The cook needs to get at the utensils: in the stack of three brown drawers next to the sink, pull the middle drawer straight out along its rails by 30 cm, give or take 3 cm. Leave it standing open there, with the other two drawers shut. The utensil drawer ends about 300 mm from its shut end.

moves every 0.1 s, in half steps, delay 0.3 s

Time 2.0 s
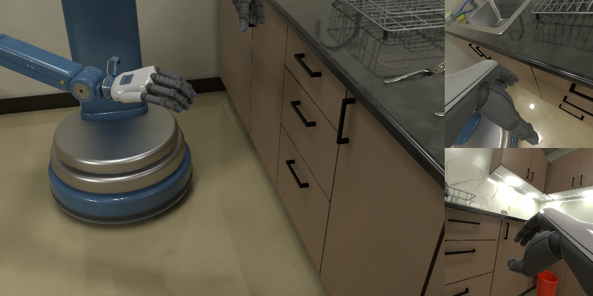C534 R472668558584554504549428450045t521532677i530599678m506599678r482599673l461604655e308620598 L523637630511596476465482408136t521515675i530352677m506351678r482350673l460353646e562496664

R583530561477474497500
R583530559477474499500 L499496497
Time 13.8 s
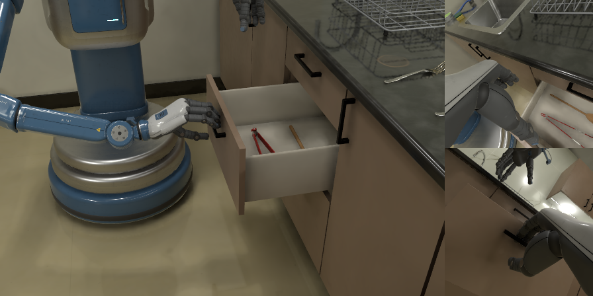C534 R488705583582553521552415513042t521534677i530598678m506598678r482599673l461603655e318670569 L524637628511596476465481408136t521515675i530352677m506351678r482350673l460353646e552543708

hold
Ri500497499
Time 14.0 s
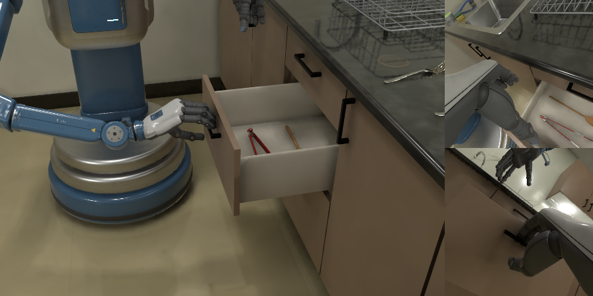C534 R485705582582553521552415513042t521534677i530598678m506598678r482599673l461603655e316670569 L524636628511596476465481408136t521515675i530352677m506351678r482350673l460353646e552543708

R498496499t500498500i500499499m500502500r501501500l500501500
R498486499t500495500i501503500m500505500r501505500l500505500
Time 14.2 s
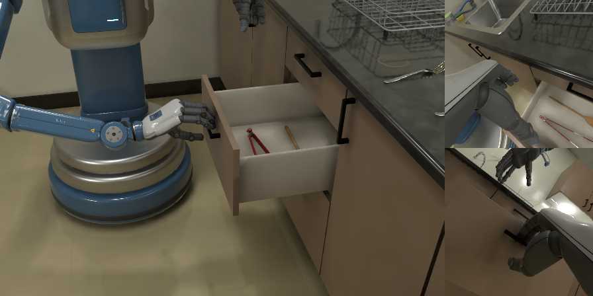C534 R485705582582553521552415513043t521534677i529599678m506598678r481599673l461603655e316669569 L524637628511596476465481408136t521515675i530352677m506351678r482350673l460353646e552543708

R494470499500500500500t500492500i501508500m500510500r501509500l500508500
R486450498t500490500i500512500m500514500r500511500l500510500
R476440496499500502500t500489500i500512500m500517500r500511500l500509500
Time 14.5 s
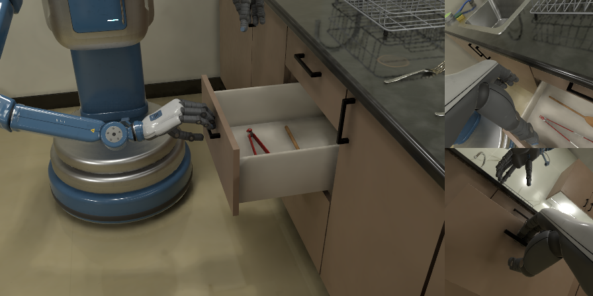C534 R485705582582554521552416513044t521533677i529599677m506599678r482600673l461603655e316669569 L524637628511596476465481408136t521515675i530352677m506351678r482350673l460353646e552543707

R450440490t500489500i500511501m500514500r500510500l500510500
R425448483499500502500t500489500i500510501m500509500r500510500l500509500
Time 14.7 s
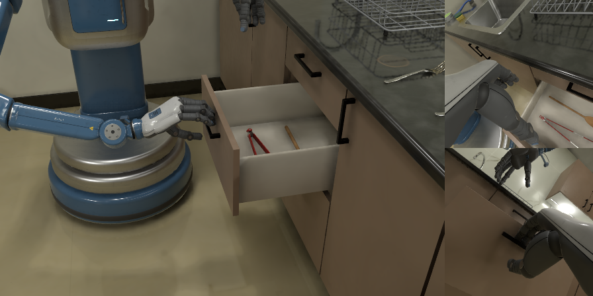C534 R484702582582554521552416513056t521528677i530604678m506605678r483606673l461609655e315668568 L524637628511596476465482408136t521515675i530352677m506351678r482350673l460353646e552543707

R408460481t500489500i500510500m500506500r500510500l500510500
R406468482499498502500t500489500i500510500m500507500r500511500l501507499
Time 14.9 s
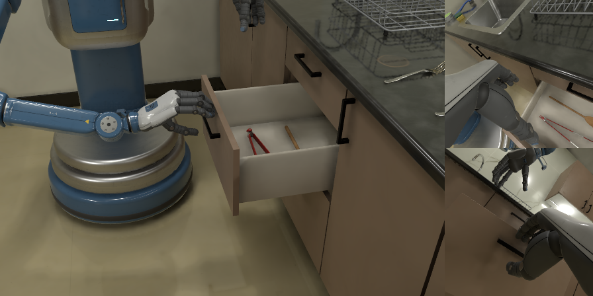C534 R481696581581554521553416513073t521521677i530613678m506617678r482614673l461616655e312665567 L524637628511596476465481408136t521515675i530352677m506351678r482350673l460353646e552543708

R415478486t500489500i500511500m500509500r500511500l501506498e430446496
R429484487501498503500t500489500i500510500m500510500r500510500l500509497e444454498
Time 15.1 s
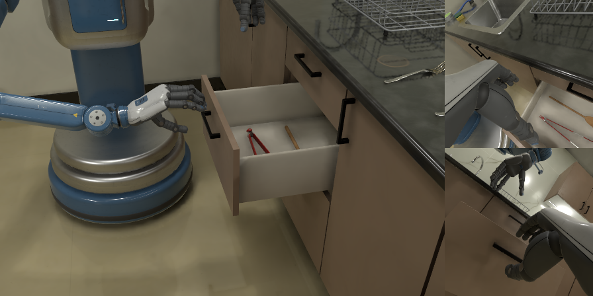C534 R473691579581555520553417513086t521514677i530619679m506622678r482620673l461623655e305660565 L524637628511596476465481408136t521515675i530352677m506351678r482350673l460353646e552543708

R449490491t500489500i500510500m500510500r500510500l499511496e462470501
R466492494t500490500i500510500m500510500r500510500l499510496e476480501
